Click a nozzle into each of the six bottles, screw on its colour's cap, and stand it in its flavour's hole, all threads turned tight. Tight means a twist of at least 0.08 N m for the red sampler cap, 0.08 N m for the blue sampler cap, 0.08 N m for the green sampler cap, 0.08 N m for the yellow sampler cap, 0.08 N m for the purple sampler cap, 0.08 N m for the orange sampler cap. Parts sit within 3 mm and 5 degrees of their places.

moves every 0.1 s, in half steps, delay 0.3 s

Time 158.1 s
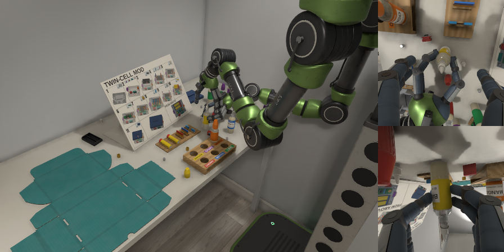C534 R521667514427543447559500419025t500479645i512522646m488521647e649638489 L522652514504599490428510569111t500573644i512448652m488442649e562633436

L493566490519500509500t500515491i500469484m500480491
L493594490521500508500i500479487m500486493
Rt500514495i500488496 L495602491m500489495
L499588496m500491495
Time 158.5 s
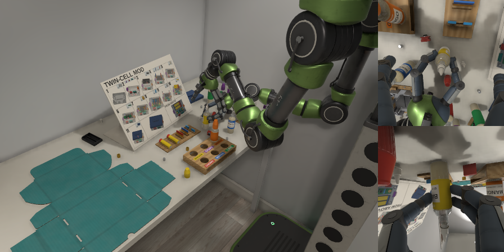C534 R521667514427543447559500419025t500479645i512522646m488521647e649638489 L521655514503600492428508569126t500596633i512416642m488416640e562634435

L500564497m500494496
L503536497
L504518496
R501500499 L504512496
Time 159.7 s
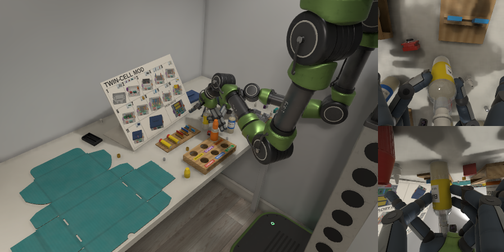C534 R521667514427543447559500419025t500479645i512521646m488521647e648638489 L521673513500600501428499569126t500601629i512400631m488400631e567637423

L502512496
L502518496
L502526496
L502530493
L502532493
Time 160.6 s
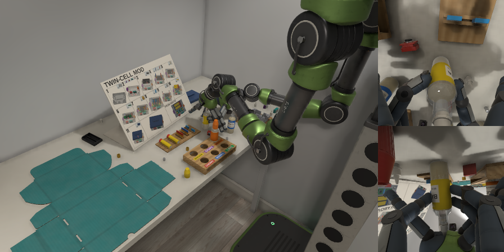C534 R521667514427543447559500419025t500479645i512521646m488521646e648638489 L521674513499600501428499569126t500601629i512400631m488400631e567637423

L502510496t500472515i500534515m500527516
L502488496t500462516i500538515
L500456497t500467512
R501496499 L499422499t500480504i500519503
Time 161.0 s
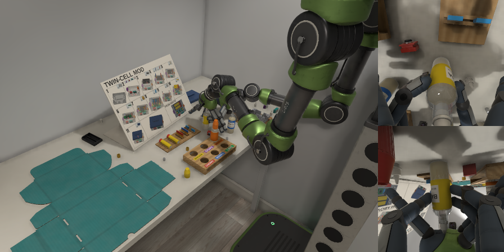C534 R522667514427543447559500419025t500479645i512521646m488521647e648638489 L521675513500600501428499569126t500600630i512401632m488400631e567637423

R501480499 L500402500t500486501i500514501
R501464499 L502400496499498501500t500488500i500513500
R501462499 L498396480499494501500t500489500i500512500
L491388460500490500500t500489500i500512500
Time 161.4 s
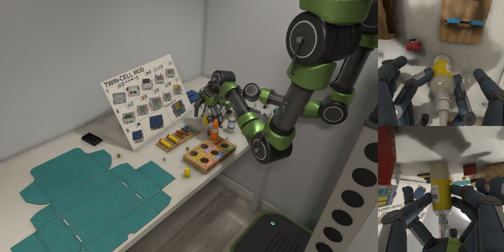C534 R521667514428543446559500419025t500479645i512521646m488521647e648639489 L520668513500600500428500569113t500562646i512440646m488425646e567637424

L480384427500482500500t500488500i500512500
L471392397499476499500t500488500i500512500
L466410369499470499500t500488500i500512500
L461430352499466499500t500488500i500512500
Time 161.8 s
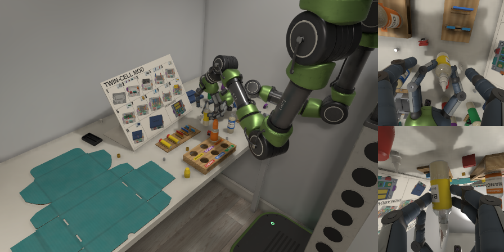C534 R522663514427543447559500419025t500479645i512521646m488521647e649638489 L520652510500600500426500567090t500548646i512455647m488426646e565636428

L459454341500462500500t500488500i500511500
L456472335499458501500t500495499i500504500m500508502
L455492331497458500500t500481494i500514497m500523504
L455508331497456500500t500497500i500503500m500507500
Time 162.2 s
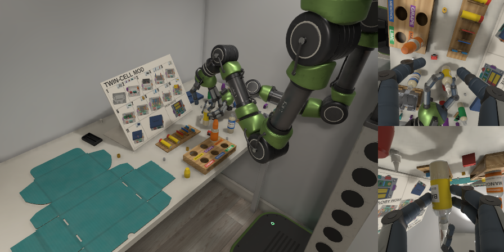C534 R521663514427543447559500419025t500479645i512521646m488521647e649638489 L514638491500600501416500555069t500533646i512469647m488426646e564636425

L456530335497458500500m500507498
L458554344499460501500m500504497
R501498499 L462582356499462501500m500508499
L467604371499464501500m500511499
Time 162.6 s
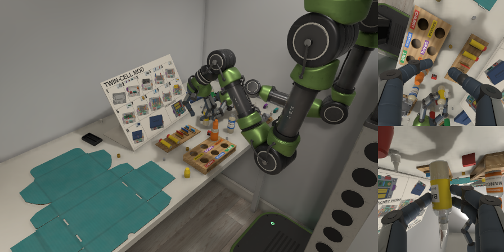C534 R521663514427543447559500419025t500479645i512521646m488521647e649638489 L507637466500600501406500535046t500522644i512478646m488440649e568638415

L473614390499470501500m500512500
L479612408499476501500m500512500
L484598434499484501500m500513500
L491578457m500512500
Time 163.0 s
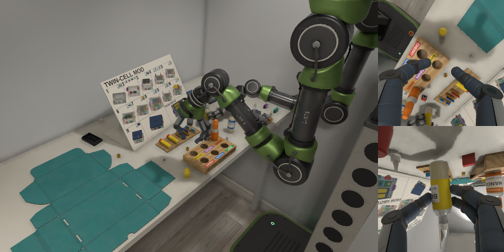C534 R521663514427543447559500419025t500479645i512521646m488521647e649638489 L501648444500600501401500516046t500526646i512476646m488449646e579638405

L495552477m500512500
Lm500512500
Lt500490497i500507498m500506499
Lt500476491i500518494m500515496
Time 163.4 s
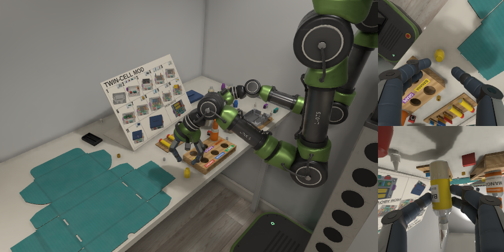C534 R521663514427543447559500419025t500479645i512521646m488521647e649638489 L498663434500600500400500507039t500526646i512476646m488464646e589637402

L501500499500498500500t500501500i500499500m500501500
Lt500510503i500493502m500501501
hold
hold
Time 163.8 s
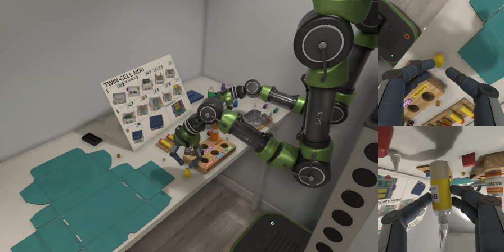C534 R521663514427543447559500419025t500479645i512521646m488521647e649638489 L498665433500600500400500507013t500512641i512486643m488477645e591636401

L504506499
L506516497
L507530496
L506538497
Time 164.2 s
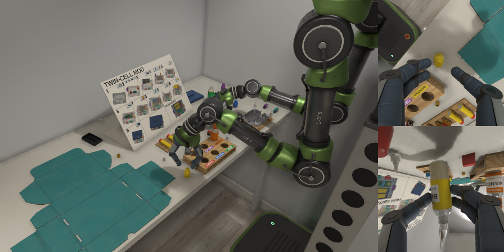C534 R521663514427543447559500419025t500479645i512521646m488521647e649638489 L498665433500600500400500506033t500526646i512476646m488475646e591636401

L506544497
L504544499
L501538499
L501530499
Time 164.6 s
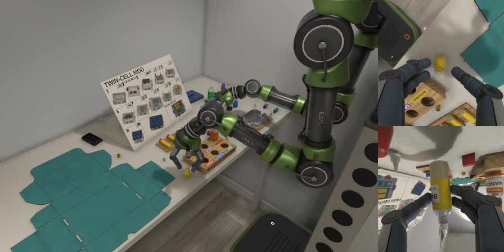C534 R521663514427543447559500419025t500479645i512521646m488521647e649638489 L499670433500600500400500506034t500526646i512475646m488475646e593636400

Rt500514496i500487495 L501520499
hold
hold
hold
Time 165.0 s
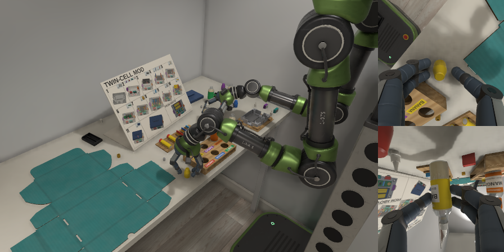C534 R521663514427543447559500419025t500479645i512521646m488521647e649638489 L499676433500600500400500506034t500526646i512475646m488475646e594636400

hold
L501498499500502500500t500491500i500508500m500508500
L500498500500504500500t500489500i500511500m500511500
Lt500497500i500501500m500501500
L500498500500504500500t500493498i500505499m500505499
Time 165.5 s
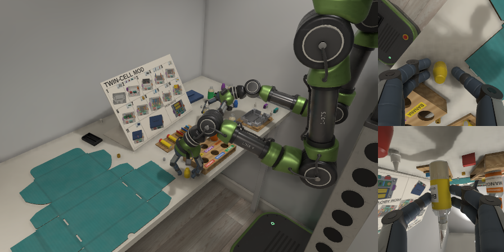C534 R521663514427543447559500419026t500478645i512521645m488521646e649638489 L499677433500600500400500506034t500526646i512475646m488475646e595636400

Lt500497500i500504500m500503500
L501498499500500500500i500505500
L501498499500500500500t500499500i500501500m500501500
L503494500t500490495i500506497m500506497
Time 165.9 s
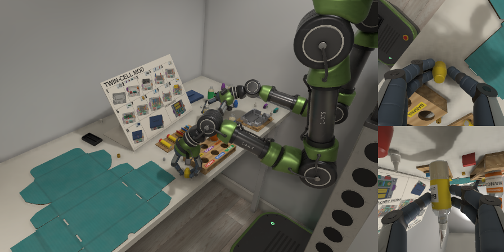C534 R521663514427543447559500419026t500478645i512521645m488521646e649638489 L498677433500600500400500508020t500518645i512481646m488481646e595636400

L503472500t500482491i500512495m500512495
L503446500501496501500t500481490i500515493m500514494
L501446499t500482492i500516494m500515494
Lm500516494
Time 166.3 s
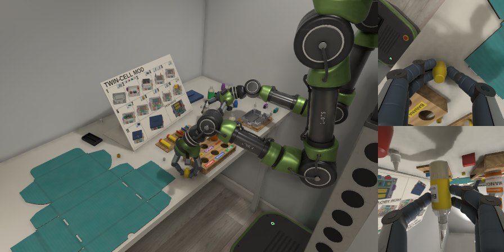C534 R521663514427543447559500419026t500478645i512521645m488521646e649638489 L499676433500600500400500508015t500516645i512484647m488483646e595636400

hold
Li500515494
hold
hold
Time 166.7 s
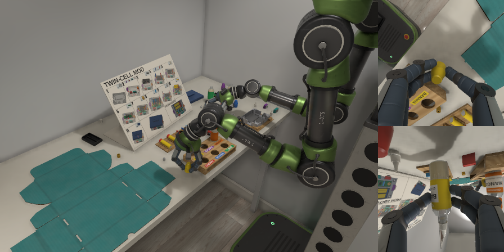C534 R521663514427543447559500419026t500478645i512521645m488521646e649638489 L499670433500600500400500506012t500513644i512485646m488483646e594636400

R501494499 L501494499
R501482499e500484500 L503482500e497484500
R501462499e500466500 L501462499e497466500
R501444499e500450500 L501444499e497450500
R503430500t500516495i500489497m500488497e500442500 L501432499e496444501
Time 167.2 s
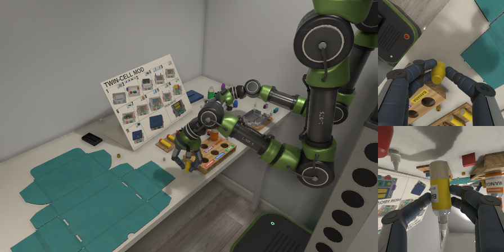C534 R521663514427543447559500419026t500478645i512521645m488521646e649638489 L499669433500600500400500506012t500513644i512485646m488484646e593636400

R503432500e500442500 L501432499e496442501
R503434500e500442500 L503436500e497442500
R501444499e500442500 L503444500e500442500
R501456499e500444500 L503456500e501444499
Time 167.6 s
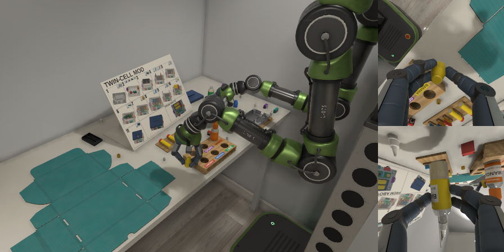C534 R521656514427543447559500419025t500478645i512521645m488521646e649633489 L499662433500600500400500506012t500513644i512485646m488484646e593630400

hold
hold
L501496499
hold
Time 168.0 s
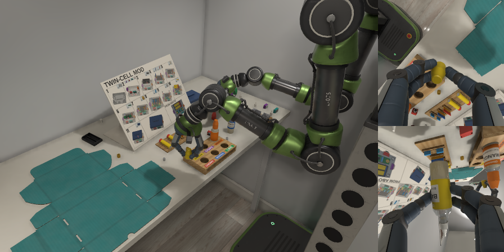C534 R521647514427543447559500419025t500479645i512521646m488521647e649624489 L499653433500600500400500506012t500513644i512485646m488484646e593621400

hold
R509484516501508501500 L498476504506496500500
R521470535503520506500 L495452512516488499500t500484493i500516493
R535454563504538510500 L490420522530478500500
R545442580508554515500 L489398529540470499500
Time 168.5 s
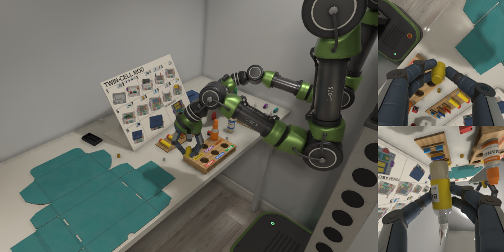C534 R521645514427543447559500419025t500479645i512521646m488521647e649621489 L499652433500600500400500506012t500513644i512485646m488484646e593619400

R545444583508560517500 L488396532544468498500
R543452577508558517500 L489406529544470498500
R538462568508556517500 L490420528541472495500
R535470563506554516500 L490426525540472496500
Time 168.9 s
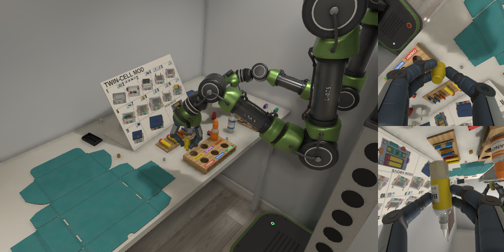C534 R525640522419542459546503411025t500479645i512521646m488521647e654621486 L497643436499599512400500497012t500513644i512485646m488484646e590619402

R532476560508554515500 L490434531540472494500
R532480560508554515500 L491440538540472494500
R532484560509556516500 L491446546543472491500
R531484561509556519500 L490450549544470492500
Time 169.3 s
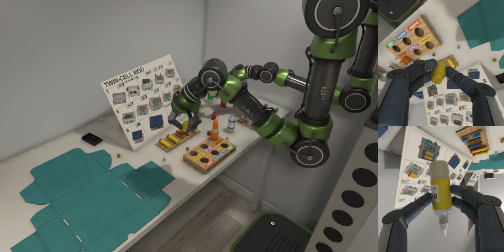C534 R531634534407536488517509402026t500479645i512521646m488521647e661620482 L495629441497594534402504482012t500513644i512485646m488484646e585620405

R535488571510566520500 L488456562552466488500
R542492591511582525500 L487466587567456482500
R551494610514600528500 L486480613582446474500
R556496625517612533500 L491492630592440468500
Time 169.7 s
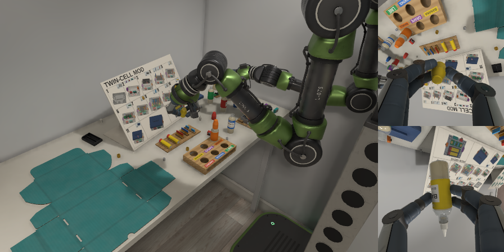C534 R535632544406529516488513402026t500479645i512522646m488522647e664620482 L493620448494585553406513469012t500513644i512485646m488484646e581621407

R560502632517618533500 L496500636594438461500
R561512636517618533500i500487496 L503504635596440457500m500517493
R560520635516608529500 L512506632593440451500
R557528626513594523500 L519506628592442447500
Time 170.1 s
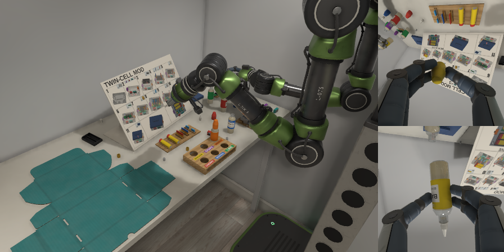C534 R542632561420516558443513419026t500479645i512522646m488522647e658621486 L491616464485560578419538456012t500513644i512485646m488484646e583621405

R551530610509574519500 L528506626589442441500
R542526589505554512500 L533506623588444436500
R531520564502536509500 L541504622587446432500
R521512538 L545504621584448426500
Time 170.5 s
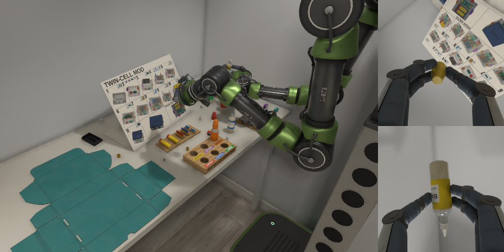C534 R552634582464499593407506464026t500479645i512521646m488522647e635620494 L491615485467523592447576462012t500513644i512485646m488484646e588620400

L552502620582450423500
L555502617578452419500
L559500616575454416500
L561498615571456412500
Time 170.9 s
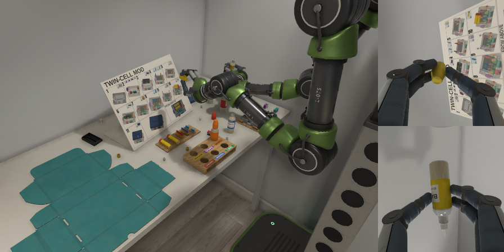C534 R558638594487495599401501488026t500479645i512522646m488522647e622616501 L495615504444497583485599493012t500513644i512485646m488484646e584620396

L565496614567458407500
L568494611564460404500
L568494605559462401500
L566494594556464398500
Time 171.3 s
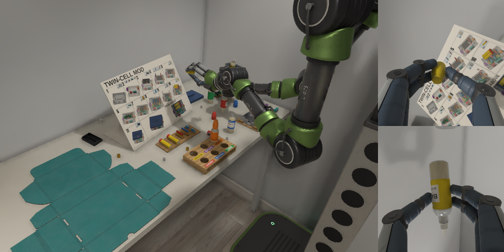C534 R558638595489495599401500489026t500479645i512522646m488522647e622616502 L502616522423497564524591534012t500513644i512485646m488484646e576621404

L565494587551464395500
L569494586548466392500
L576492590544468390500
L587492596540470389500t500485494
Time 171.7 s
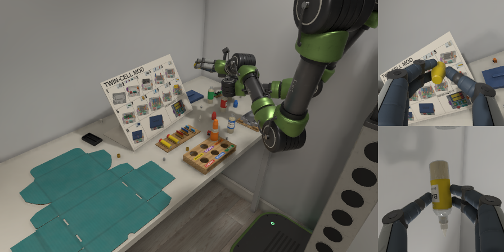C534 R558639595489496599401500489026t500479645i512522646m488522647e622616502 L512615538415520548551555567012t500513644i512485646m488484646e571620420

L595492603535472387500
L605492607531474388500
L611492608527476389500
L618492604522478394500
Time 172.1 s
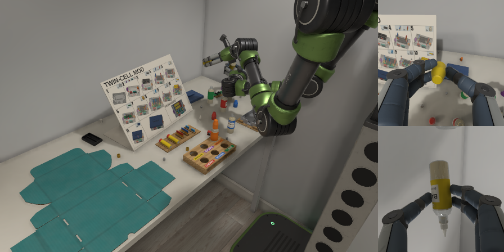C534 R558638595489496599401500489026t500479645i512522646m488522647e622616502 L523616552428555543554505584012t500514644i512485646m488484646e568617435

L618494598516482402500
L613498586513486416500
L597506574509490435500
L571516557505494458500
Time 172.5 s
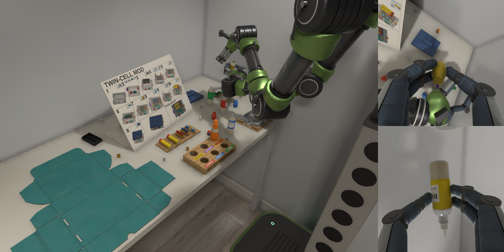C534 R558639595489496599401500489026t500479645i512522646m488522647e622616502 L540616569463581546533465588012t500514644i512486646m488484646e567611450

L545518540
L523514522502498490500
hold
hold
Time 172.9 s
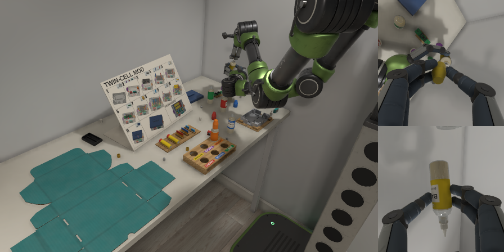C534 R558639595489496599401500489026t500479645i512522646m488522647e622616502 L556617582493587549510452587012t500514644i512486646m488484646e568606459

hold
hold
hold
hold
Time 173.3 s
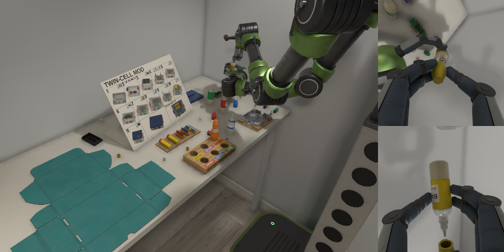C534 R558639595489496599401500489026t500479645i512522646m488522647e622616502 L559619585496587549507451587012t500514644i512486646m488484646e568605460

hold
L499496496
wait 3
L501506510493500501500
L500516521487500501500
L500526530487500501500
L500534527492500500500
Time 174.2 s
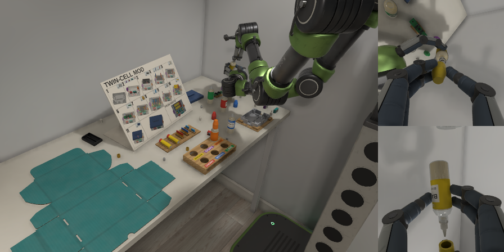C534 R558639595489496599401500489026t500479645i512522646m488522647e622616502 L559618585496587549507451587012t500514644i512486646m488484646e568605460

L499532520
L499526511
L498516507
L498510504501502501500
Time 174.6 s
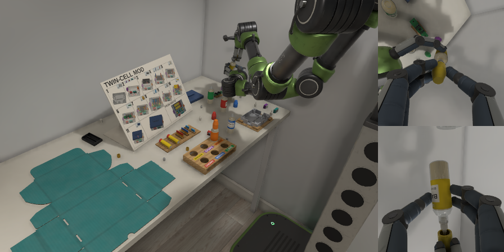C534 R558639595489496599401500489026t500479645i512522646m488522647e622616502 L559622589496590544508456590012t500514644i512486646m488484646e568602465

R500498497501498499500 L500506503501518510500
R500498497500494497500 L501504499498538521500
R501498499500490494500 L503502497495568537500
R503496497502488493500 L504500496495592548500
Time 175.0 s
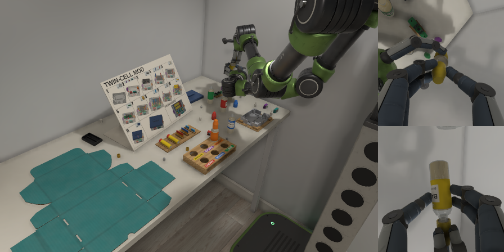C534 R558638595489496599401500489026t500479645i512522646m488522647e622616502 L559626591496590544508457590012t500514644i512486646m488484646e568601466

R503496497502484490500 L504500496494614559500
R501496499502482490500 L504500496495628566500
R503496500502482490500 L504500496494636570500t500483493i500514494m500516493
R503496500502482490500 L503500497495640572500
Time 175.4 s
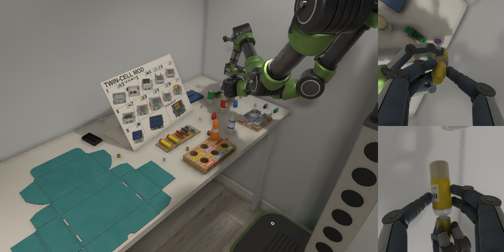C534 R558639595485496599401503485026t500479645i512522646m488522647e624617501 L559626591494590543538462584012t500514644i512486646m488485646e566600468

R504496499502480490500 L504498496493642573500
R503496497502480490500 L503500494492642572500
R503496497502480490500 L502500493492640572500
R503496497502480490500t500514495i500487495m500486495 L500500492491640573500
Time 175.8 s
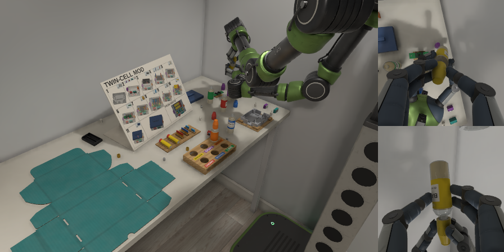C534 R558639596476496597403508476025t500479645i512522646m488522647e629618499 L559627591491589544591490539012t500514644i512486645m488485646e562593475

R503496497501480489500 L500500492491640573500
R504496496501480489500 L499500493491640573500
R504496496502482490500 L499500493491640573500
R503496497502482490500 L499500493490638576500
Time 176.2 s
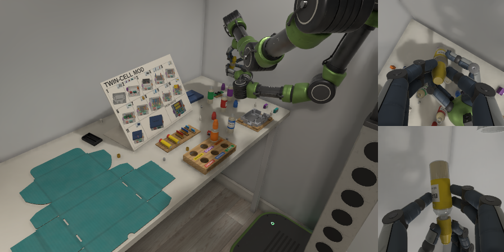C534 R559639596465497594407513466026t500479645i512522646m488522647e634620497 L559627590491587548590527467012t500514644i512486645m488485646e562582484

R503496497502480490500 L497498494490638576500
R503496497502480490500 L496500496490638576500
R503496497502480490500 L496498496490640576500
R503496497502480490500 L497498497493640576500
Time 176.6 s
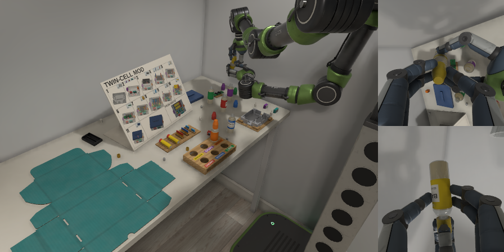C534 R559639596456499590412518457025t500479645i512521646m488521647e639620495 L559627590494586551530550419012t500514644i512486645m488485645e566574490

R503496497501480489500 L496498498493640576500
R503496497501480489500 L496498498495640578500
R500496497502482490500 L497498500495640578500
R501496499502482490500 L497496500495640578500
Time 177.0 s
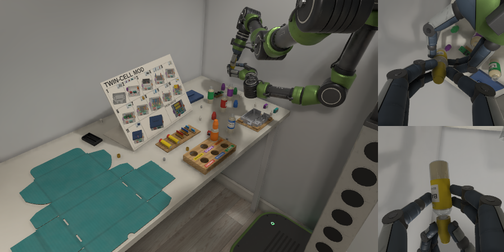C534 R559638596447501585418523448025t500479645i512521646m488521647e644621492 L559627590498586550449542425012t500514644i512486645m488485645e571577488

R501496499502482490500 L499496501495640578500
R501496499502480490500 L499496501496640576500
R501496499502480490500 L501496501496640576500
R501496499502480490500 L501496501498638575500
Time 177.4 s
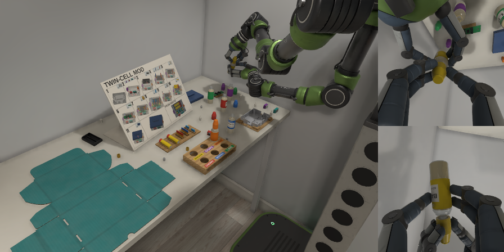C534 R559638596439504579425528440025t500479645i512521646m488521647e647621490 L558627590500588548402510482012t500514644i512486645m488485645e574587481

R501496499500482492500 L501496501498630569500
R501496499500484492500 L501496501500618562500
R501496499500488494500 L501496501502596550500
R501496499500490494500 L501496501502574538500
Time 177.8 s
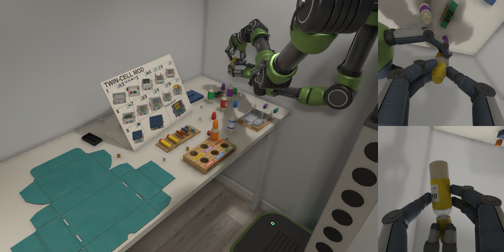C534 R559638596431507572433532433025t500479645i512521646m488521647e650621489 L558627591500590544419474553012t500514644i512486645m488485645e573597472

L503496500503546524500
R500496497
hold
L501498499501504499500
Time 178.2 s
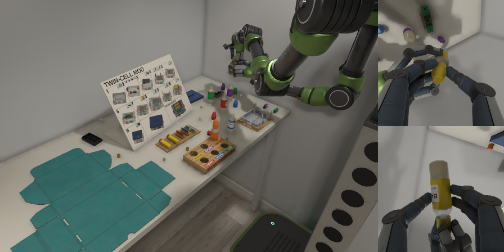C534 R559638596426509567440535428025t500479645i512521646m488521647e651621487 L558627591497590543470458586012t500514644i512486645m488485645e570601467

hold
hold
hold
L500498497501498499500t500487495i500510496m500512495
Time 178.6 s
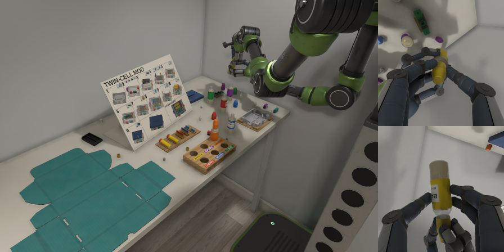C534 R559638596425510566441535428025t500479645i512521646m488521647e651621487 L558627591496590544481456588012t500514644i512486645m488485645e570601466

L502498496500494497500t500496499i500504499m500504499
R500498497501502501500 L502498496502480490500t500501500i500499500m500499500
L500500494504462480500t500502500i500498500m500498500
R500498497500506503500 L502500493506436468500t500503500i500497500m500497500
